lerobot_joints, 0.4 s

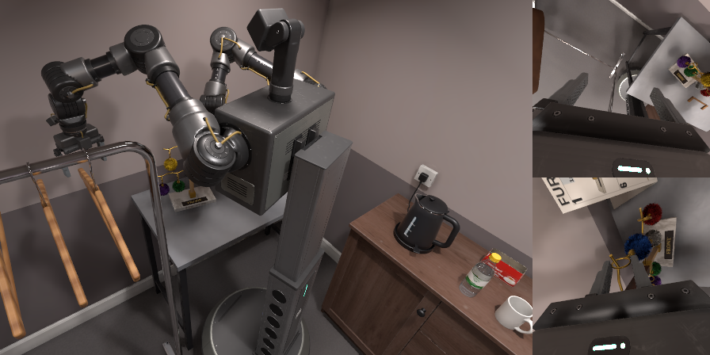R joints 109 -3 -130 127 -74 -21 -25, 465 -149 304, 46 -24 -86, -76 40 -51, 34. L joints 118 -21 120 100 66 22 -167, 536 338 411, 0 0 -100, 0 -100 0, 110. Torso joints 904. Base. Camera -358 712 1038, 40 -69 -60, -82 -57 10
{"right_j1.pos": 109.1, "right_j2.pos": -3.4, "right_j3.pos": -129.7, "right_j4.pos": 127.1, "right_j5.pos": -74.2, "right_j6.pos": -21.3, "right_j7.pos": -24.5, "right_grip.pos": 31, "left_j1.pos": 117.9, "left_j2.pos": -20.9, "left_j3.pos": 119.9, "left_j4.pos": 100.4, "left_j5.pos": 66.4, "left_j6.pos": 22.1, "left_j7.pos": -167.2, "left_grip.pos": 100, "t1.pos": 904.4, "forward.pos": 0.0, "left.pos": 0.0, "turn_left.pos": 0.0}

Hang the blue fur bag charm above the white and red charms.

{"right_j1.pos": 109.2, "right_j2.pos": -3.3, "right_j3.pos": -129.7, "right_j4.pos": 127.2, "right_j5.pos": -74.2, "right_j6.pos": -21.2, "right_j7.pos": -24.5, "right_grip.pos": 42, "left_j1.pos": 117.9, "left_j2.pos": -20.9, "left_j3.pos": 119.9, "left_j4.pos": 100.3, "left_j5.pos": 66.4, "left_j6.pos": 22.1, "left_j7.pos": -167.2, "left_grip.pos": 100, "t1.pos": 904.4, "forward.pos": 0.0, "left.pos": 0.0, "turn_left.pos": 0.0}
